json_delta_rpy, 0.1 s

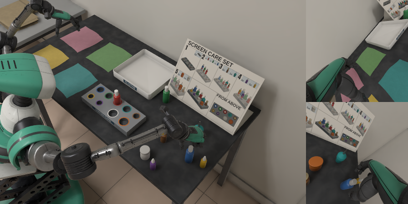R 681 -476 124, 0 0 -100, 100 -9 0, 57, tips 15 11 125, 24 83 126, 6 83 125, -10 41 66, -21 39 60. L 469 382 215, 0 0 -100, -100 0 0, 96, tips 15 12 123, 21 -106 124, 4 -106 125, -13 -107 122, -28 -104 102. Base. Camera 219 -967 1124, 33 57 -75, 87 -49 1

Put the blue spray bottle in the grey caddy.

{"right": {"position": {"x": 0.1, "y": -0.3, "z": -5.5}, "grip": 0.59}}
